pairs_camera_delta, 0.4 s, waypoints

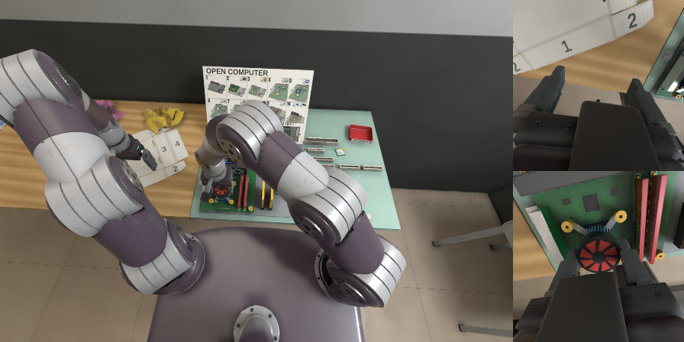R -126 65 804, 1 49 87, 100 5 -3, 58. L -401 -20 756, 0 48 88, 100 5 -2, 94. Base. Camera 805, 0 -48 -88

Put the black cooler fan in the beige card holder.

R: position x=-1 y=-8 z=-15 rotation rx=+0.2 ry=-0.3 rz=+0.2 grip=-10 | L: position x=+1 y=+1 z=-1 rotation rx=+0.1 ry=+0.0 rz=+0.0 | base forward=+0 left=+0 turn_left=+0.0
